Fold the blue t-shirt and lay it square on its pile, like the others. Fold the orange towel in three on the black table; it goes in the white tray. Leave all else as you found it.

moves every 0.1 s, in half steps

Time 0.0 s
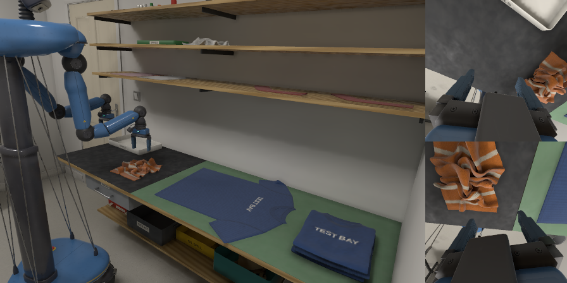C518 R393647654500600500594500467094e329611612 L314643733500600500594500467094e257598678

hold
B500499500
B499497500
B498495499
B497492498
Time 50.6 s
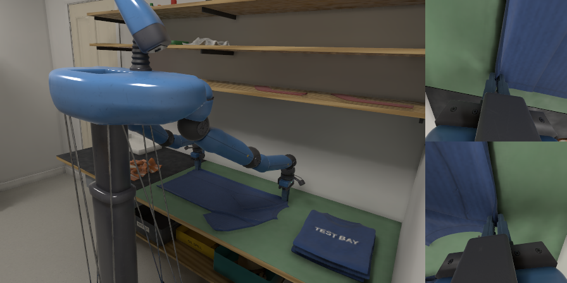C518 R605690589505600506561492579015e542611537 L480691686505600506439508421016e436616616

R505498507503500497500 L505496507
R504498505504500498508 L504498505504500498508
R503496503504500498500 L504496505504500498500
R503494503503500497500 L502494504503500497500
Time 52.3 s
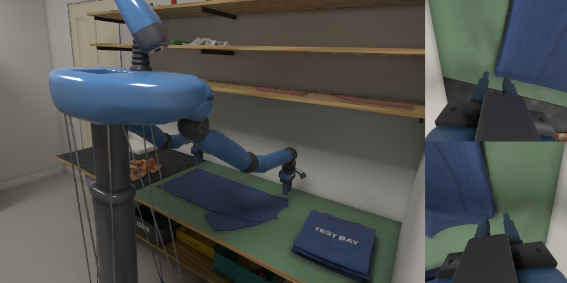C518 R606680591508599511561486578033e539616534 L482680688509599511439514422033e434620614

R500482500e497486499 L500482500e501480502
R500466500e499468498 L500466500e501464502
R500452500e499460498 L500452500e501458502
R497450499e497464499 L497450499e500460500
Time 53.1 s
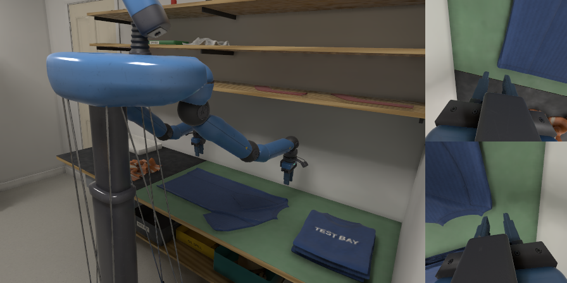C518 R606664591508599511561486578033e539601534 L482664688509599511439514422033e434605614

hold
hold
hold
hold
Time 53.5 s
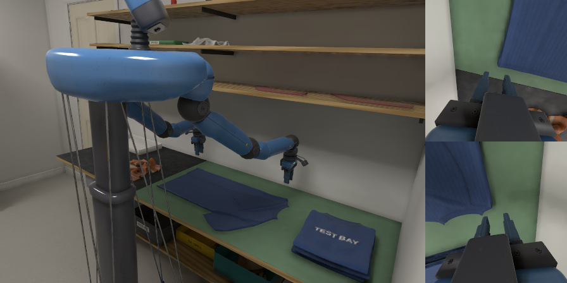C518 R606663591508599511561486578033e539599534 L482663688509599511439514422033e434603614

hold
R487498490 L490498487
R474496479 L480498474500500500503
R464496472502500499500 L473500466
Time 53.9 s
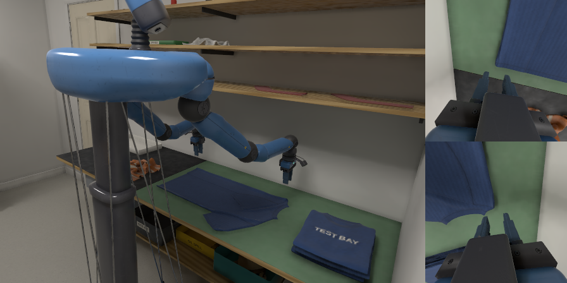C518 R603663589508599511561486578033e536604532 L480663685508599511439514422033e432607611

R461494469501500497503 L472498464
R457496466 L470500461
R455498465500500500505 L468500459
R451498462 L467500458
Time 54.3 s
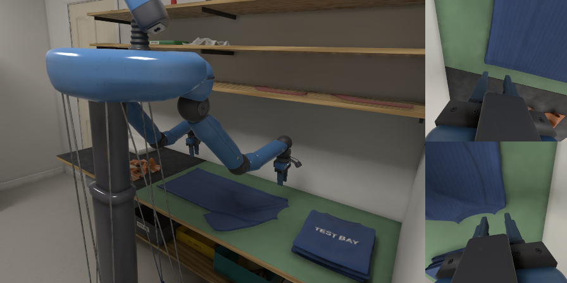C518 R594662582510599512560485578038e527616525 L473663677509599511439514422036e426617603

R448498459 L466500456498500501504
R447498457502500499500 L465500454
R447498457502500499504 L463500453
R448500459 L463502455
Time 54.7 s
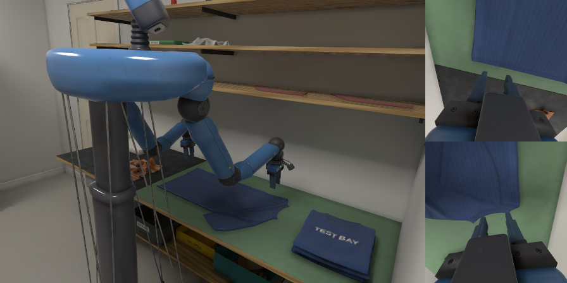C518 R582661572511599513560483578042e517626516 L465663666508599511439514422040e420624594

R448500459 L466502456500500500504
R448500459 L467502458
R448500459500500500503 L468500459
R448500459 L468500459
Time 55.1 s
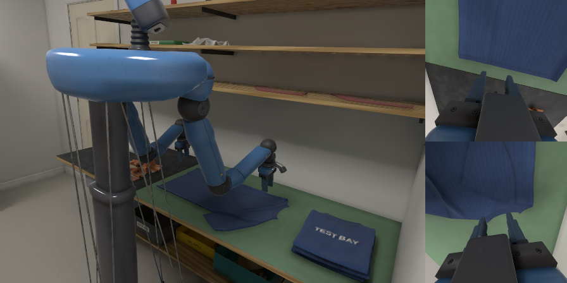C518 R571661563511599513560483578045e506632508 L458663657509599511439514422044e414630585

R448500459 L468502459
R450500458 L468502459498500501500
R450502458 L470502461498500501503
R448504459 L470504461496500502500
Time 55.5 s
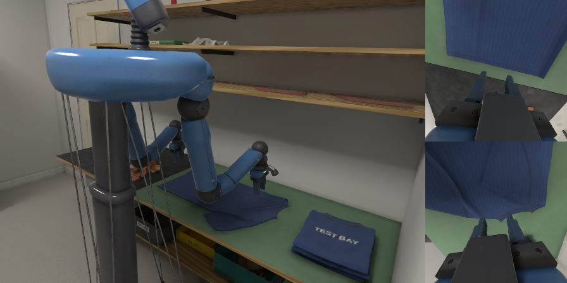C518 R559662554511599513560483578045e496636500 L451664648508599511439513422044e409634576

R447504457499500503500 L470506461495500504500
R449506457497500503500 L471508462
R450510458 L471510462497500503500
R448512459496500502500 L469512463495500504500
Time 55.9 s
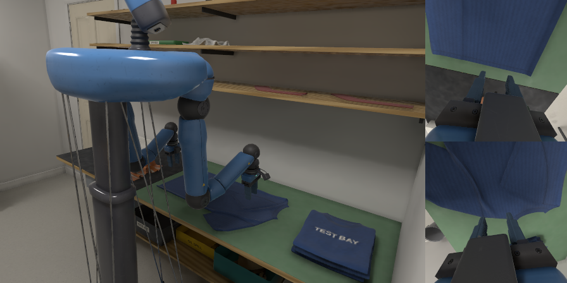C518 R549663545510599512561485578045e485638491 L445665640507599508439511422047e405636569

R448514459 L471512462494500502500
R450514458497500503500 L472514464494500502500
R449516457 L473516466497500503500
R450518458 L474518465497500503500
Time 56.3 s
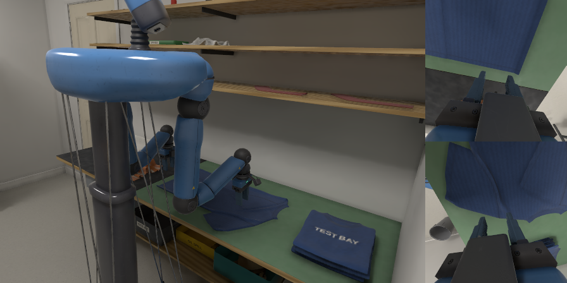C518 R536666535508599510561487578045e474637481 L438669631504600505439506421047e400637562

R450518458496500502500 L474516465497500503500
R452518459 L476516469495500504500
R456518462499500503500 L477518473
R460518467499500503500 L480518474496500502500
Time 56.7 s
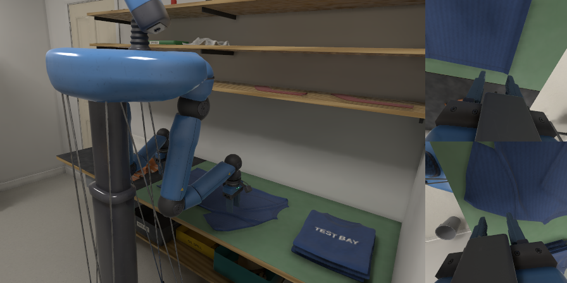C518 R525671526507599509561489578045e462634472 L432673624502600502439503421047e397638555

R463516470 L481514476496500502500
R467514473496500502500 L485512480
R473512477 L487512484499500503500
R486508487 L492506491
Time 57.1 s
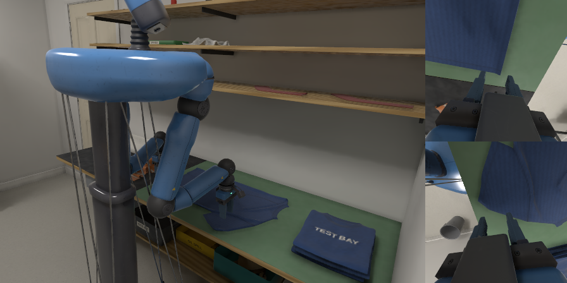C518 R518674520506600507561491579045e455631465 L428676619500600500439500421047e394638550

R496502495
L502500499
hold
R500502500 L500502500
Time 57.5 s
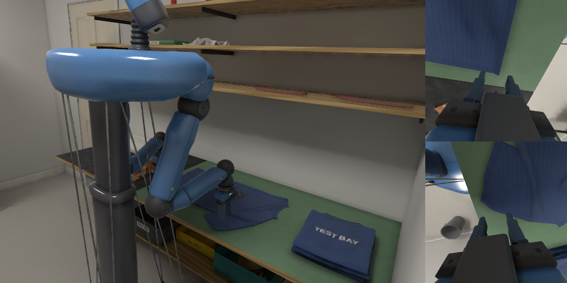C518 R517674519506600507561491579045e454630464 L428676619500600500439500421047e394638550

R494514501499500503500 L497510499
R487526499497500503500 L497520497
R484532498496500502500 L497526497
R484536498494500502500 L497528499
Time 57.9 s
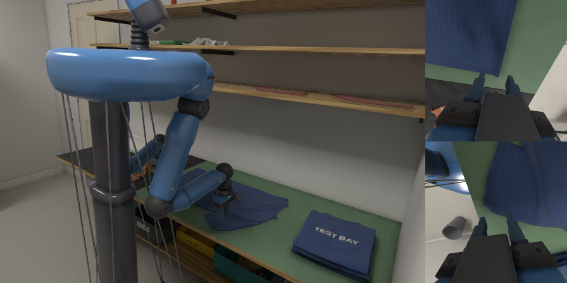C518 R516678519504600505561493579045e454630462 L428679619500600500439500421047e393637548

R487534499495500504500 L497528499
R489532500495500504500 L497526499
R493528499495500504500 L497524499
R495526498497500503500 L499524498
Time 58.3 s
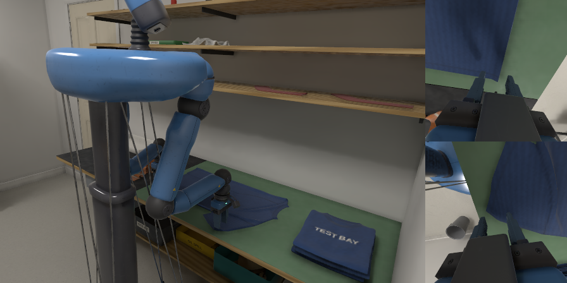C518 R513687519501600501561499579045e455630462 L427686618500600500439500421047e393637547

R497524499 L500522500
R500522500 L500520500
R500518500 L500518500
R500516500 L500516500
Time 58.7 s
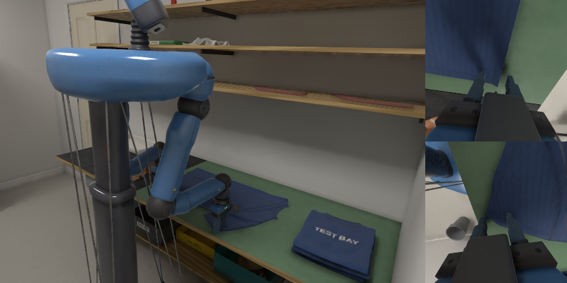C518 R512692518500600500562499579045e456630462 L427691618500600500439500421047e393637547

R500514500 L500514500
R500510500 L500512500
hold
hold
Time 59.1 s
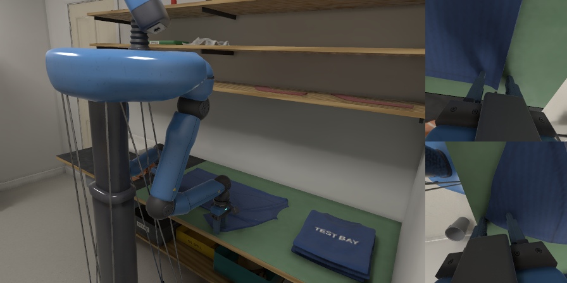C518 R512693518501600501562499579045e456630462 L427693618500600500439500421047e393637546

R500506500 L500502500
hold
hold
R500504500498500501496 L500502500498500501495
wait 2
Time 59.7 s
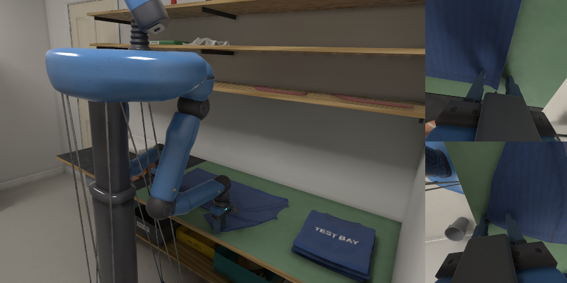C518 R513694519501600501562499579041e456630462 L427693618500600500439500421047e393637547

hold
hold
hold
R499506498499498503496 L499502498500500500496
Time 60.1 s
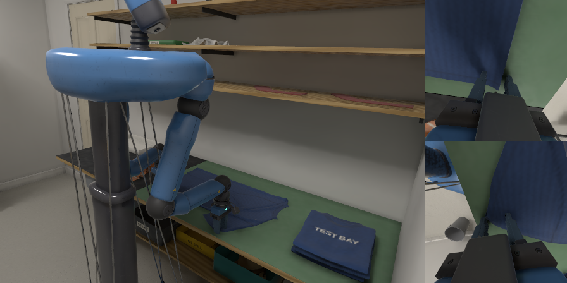C518 R513694519501600501561499579037e456630462 L427693619500600500439500421038e393637547

R500506500 L500502500
R500504500498500501495 L503502501498500501496
R501506502 L503502503
R501506502498500501496 L503502503498500501495
